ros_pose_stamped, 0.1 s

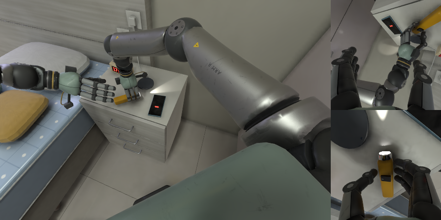R 687 -85 655, 6 1 -100, -100 1 -6, 39, tips 0 -29 144, 23 28 147, 0 27 147, -23 27 147. L 586 13 840, -5 -87 -49, 94 13 -32, 126, tips 0 76 145, 23 -74 147, 0 -74 147, -23 -74 147. Camera 123 -30 1238, 54 -25 -81, -41 -91 0
right_pose: {position: {x: 0.6873, y: -0.0853, z: 0.6549}, orientation: {x: -0.703, y: 0.711, z: -0.018, w: 0.025}}
right_gripper: {position: 0.0388}
right_thumb: {thumb_x: 0.0000, thumb_y: -0.0291, thumb_z: 0.1444}
right_index: {index_x: 0.0230, index_y: 0.0277, index_z: 0.1467}
right_middle: {middle_x: 0.0000, middle_y: 0.0274, middle_z: 0.1468}
right_ring: {ring_x: -0.0230, ring_y: 0.0275, ring_z: 0.1469}
left_pose: {position: {x: 0.5855, y: 0.0135, z: 0.8396}, orientation: {x: 0.507, y: 0.700, z: -0.423, w: 0.272}}
left_gripper: {position: 0.1261}
left_thumb: {thumb_x: 0.0000, thumb_y: 0.0757, thumb_z: 0.1449}
left_index: {index_x: 0.0230, index_y: -0.0741, index_z: 0.1465}
left_middle: {middle_x: 0.0000, middle_y: -0.0741, middle_z: 0.1465}
left_ring: {ring_x: -0.0230, ring_y: -0.0741, ring_z: 0.1465}

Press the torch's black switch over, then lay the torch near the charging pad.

right_pose: {position: {x: 0.6842, y: -0.0846, z: 0.6810}, orientation: {x: -0.703, y: 0.710, z: -0.018, w: 0.024}}
right_gripper: {position: 0.0607}
right_thumb: {thumb_x: 0.0000, thumb_y: -0.0419, thumb_z: 0.1449}
right_index: {index_x: 0.0230, index_y: 0.0394, index_z: 0.1467}
right_middle: {middle_x: 0.0000, middle_y: 0.0390, middle_z: 0.1468}
right_ring: {ring_x: -0.0230, ring_y: 0.0391, ring_z: 0.1469}
left_thumb: {thumb_x: 0.0000, thumb_y: 0.0755, thumb_z: 0.1451}
